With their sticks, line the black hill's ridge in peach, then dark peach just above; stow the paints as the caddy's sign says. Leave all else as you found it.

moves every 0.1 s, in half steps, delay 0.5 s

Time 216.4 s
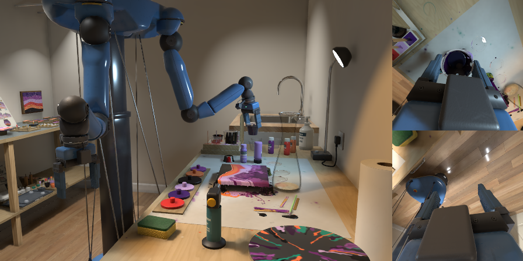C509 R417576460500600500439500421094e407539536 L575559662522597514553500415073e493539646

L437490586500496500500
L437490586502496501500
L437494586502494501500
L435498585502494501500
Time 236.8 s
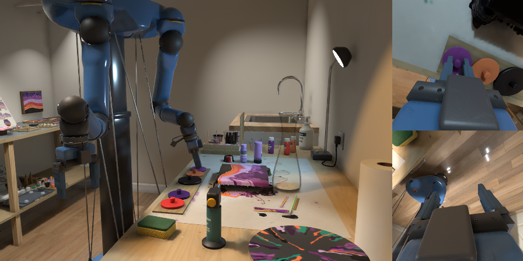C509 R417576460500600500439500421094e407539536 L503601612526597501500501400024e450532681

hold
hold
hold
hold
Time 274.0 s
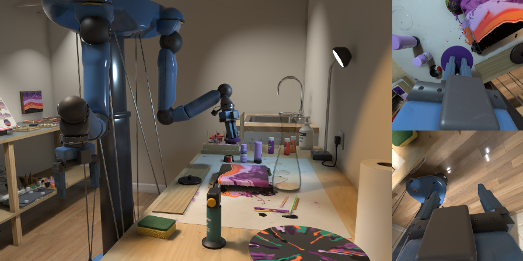C509 R417576460500600500439500421094e407539536 L546568628517597480425500433016e462542645

L484490632502436501500
L474488631502434501500
L463486627502434501500
L456486622502434501500
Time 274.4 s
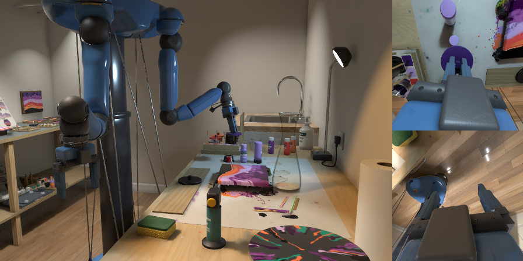C509 R417576460500600500439500421094e407539536 L551565660525596491468499405016e467542643

L452490615502434501500
L451496608502436501500
L455506596502436501500
L459516585502434501500
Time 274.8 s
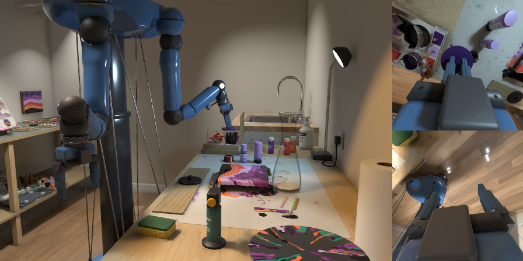C509 R417576460500600500439500421094e407539536 L546562685526597502510499401016e471542645

L468530571502434501500
L476542560500436500500
L485556548500438500500
L489566536502442501500
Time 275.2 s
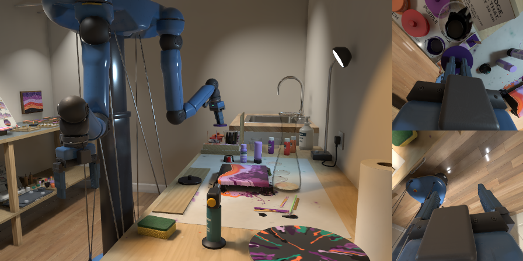C509 R417576460500600500439500421094e407539536 L536561709522597514555499416016e474542649

L494566523502458501500
L498556512500474500500
L499532504
L500510500
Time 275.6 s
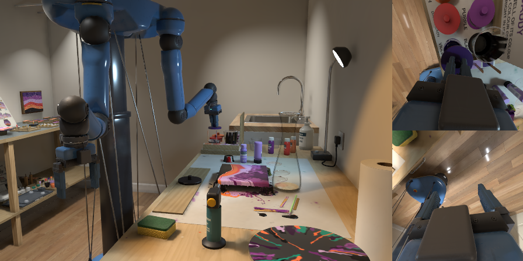C509 R417576460500600500439500421094e407539536 L529568723513597522588499452016e476542652

hold
L500500500500500500500
L500502500
L500510500
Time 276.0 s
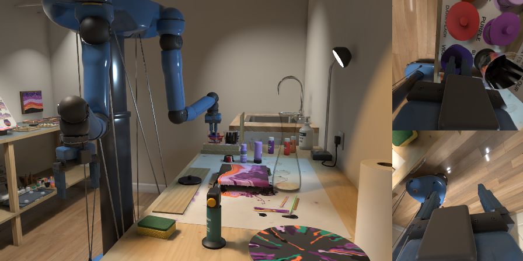C509 R417576460500600500439500421094e407539536 L528581728506597525598500478016e476542652

L501520498
L501526498
L500526500500500500516
hold
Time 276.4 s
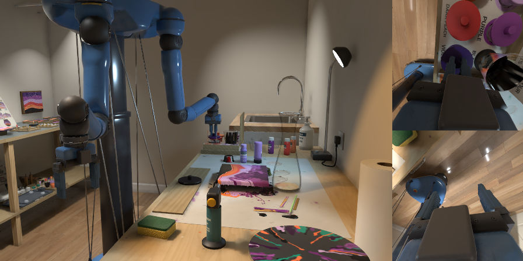C509 R417576460500600500439500421094e407539536 L528582728506597525598500478016e476542652

L498504499
hold
hold
hold
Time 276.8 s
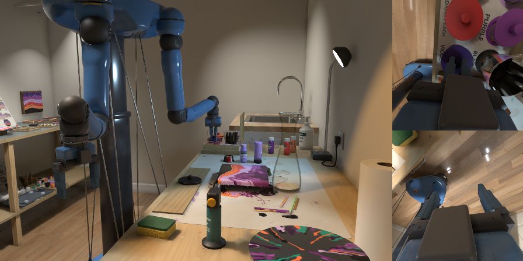C509 R417576460500600500439500421094e407539536 L528587727506597525598500478016e476542651

hold
hold
L499476496
L498452487500502500528
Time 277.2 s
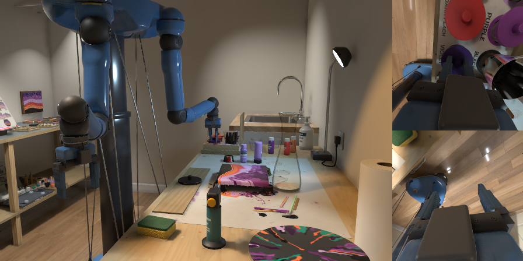C509 R417576460500600500439500421094e407539536 L528588727506597525598500478032e475542651

L501436468501510503500
L508430450502520505500
L514434431502532507500
L522444416504540508500
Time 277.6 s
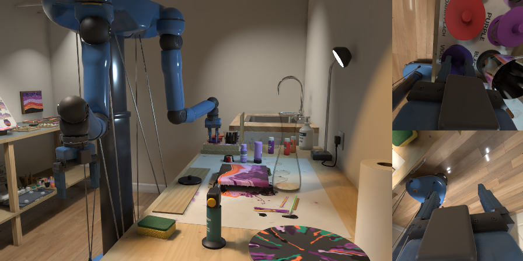C509 R417576460500600500439500421094e407539536 L528587727506597525598500478032e475542651

L529456408504546508500
L533470403503548510500
L535484402503546510500
L538496401503544510500
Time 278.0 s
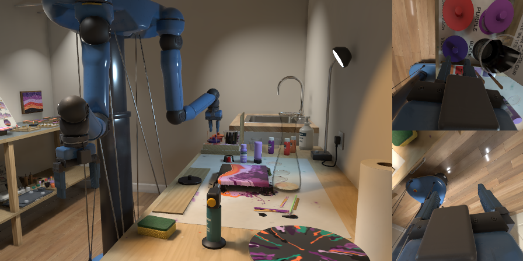C509 R417576460500600500439500421094e407539536 L529573719506596526595503468039e474542649

L538508399500544511500
L535516398500544511500
L525520396499544508500
L515522395499542508500
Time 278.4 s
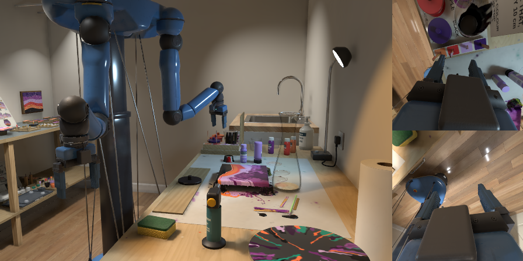C509 R417576460500600500439500421094e407539536 L537564696509596527576511435060e469542644

L502522394499542508500
L489520394497544508500
L477518394495544507500
L465518396496542505500
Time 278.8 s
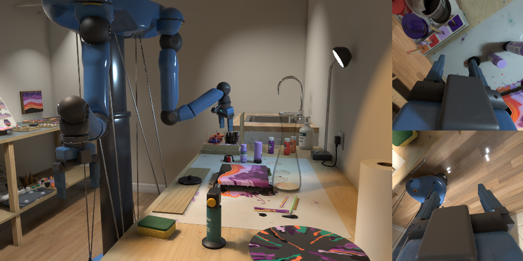C509 R417576460500600500439500421094e407539536 L543566677510596525553516417060e467542643

L457516400496542505500
L452514402494542504500
L447516406493540502500
L442516407491540501500
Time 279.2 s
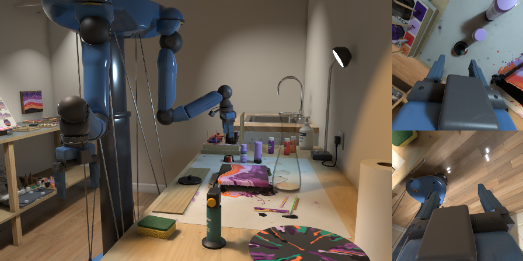C509 R417576460500600500439500421094e407539536 L543570654512597521523518404060e462542644

L440514408491540501500
L439516410492540499500
L436518411492542499500
L434516411490542498500
